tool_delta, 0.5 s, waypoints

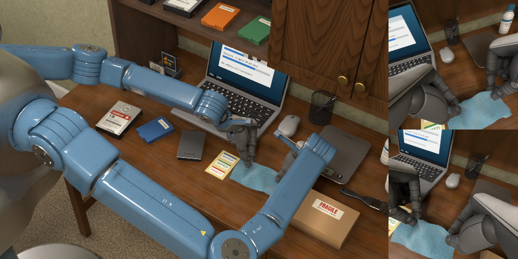R 240 1402 1144, -44 90 0, 49 24 84, 0, tips 21 55 177, 24 74 179, 9 64 89, -14 61 79, -32 59 72. L 142 1395 1206, 17 92 -35, -50 -22 -84, 0, tips 22 -55 177, 23 -75 179, 9 -64 89, -15 -61 79, -31 -60 72. Camera 2204, -2 72 69, 100 3 0

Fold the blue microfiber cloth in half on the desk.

R496517511503499501501t504535485i507464483m500500500r500501499l500501499 L496484511496500499500t504464485i507536483m500500500r500499500l501501500
